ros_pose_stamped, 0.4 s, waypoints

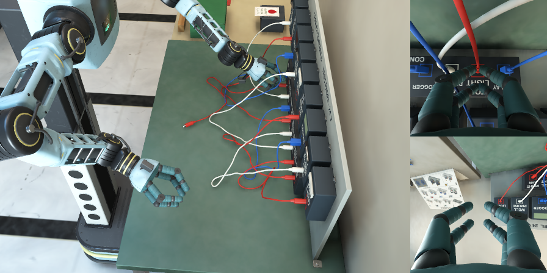R 353 -421 226, 87 -32 -37, 35 94 0, 18, tips 19 -17 131, 19 17 131, -19 17 131, -19 -17 131. L 649 182 96, 85 0 -53, 1 100 0, 2, tips 18 8 131, 19 -11 131, -19 -6 130, -19 6 131. Base. Camera 465 -967 1112, -5 64 -76, 100 8 0
right_pose: {position: {x: 0.3532, y: -0.4212, z: 0.2261}, orientation: {x: 0.148, y: 0.815, z: -0.097, w: 0.551}}
right_gripper: {position: 0.0178}
right_thumb: {thumb_x: 0.0186, thumb_y: -0.0167, thumb_z: 0.1309}
right_index: {index_x: 0.0186, index_y: 0.0173, index_z: 0.1311}
right_middle: {middle_x: -0.0186, middle_y: 0.0170, middle_z: 0.1311}
right_ring: {ring_x: -0.0186, ring_y: -0.0170, ring_z: 0.1312}
left_pose: {position: {x: 0.6493, y: 0.1819, z: 0.0955}, orientation: {x: 0.002, y: 0.874, z: -0.001, w: 0.486}}
left_gripper: {position: 0.0024}
left_thumb: {thumb_x: 0.0184, thumb_y: 0.0079, thumb_z: 0.1310}
left_index: {index_x: 0.0186, index_y: -0.0107, index_z: 0.1311}
left_middle: {middle_x: -0.0186, middle_y: -0.0063, middle_z: 0.1303}
left_ring: {ring_x: -0.0186, ring_y: 0.0064, ring_z: 0.1305}
base: {forward: 0.0000, left: 0.0000, turn_left: 0.000}

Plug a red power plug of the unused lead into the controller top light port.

right_pose: {position: {x: 0.3533, y: -0.4213, z: 0.2260}, orientation: {x: 0.148, y: 0.816, z: -0.097, w: 0.551}}
right_gripper: {position: 0.0184}
right_index: {index_x: 0.0186, index_y: 0.0174, index_z: 0.1311}
right_middle: {middle_x: -0.0186, middle_y: 0.0163, middle_z: 0.1312}
right_ring: {ring_x: -0.0186, ring_y: -0.0171, ring_z: 0.1311}
left_pose: {position: {x: 0.6598, y: 0.1809, z: 0.0961}, orientation: {x: 0.003, y: 0.874, z: 0.000, w: 0.487}}
left_gripper: {position: 0.0000}
left_thumb: {thumb_x: 0.0184, thumb_y: 0.0029, thumb_z: 0.1288}
left_index: {index_x: 0.0186, index_y: -0.0030, index_z: 0.1273}
left_middle: {middle_x: -0.0186, middle_y: -0.0003, middle_z: 0.1283}
left_ring: {ring_x: -0.0186, ring_y: 0.0006, ring_z: 0.1276}
base: {forward: -0.0001, left: 0.0000, turn_left: 0.000}
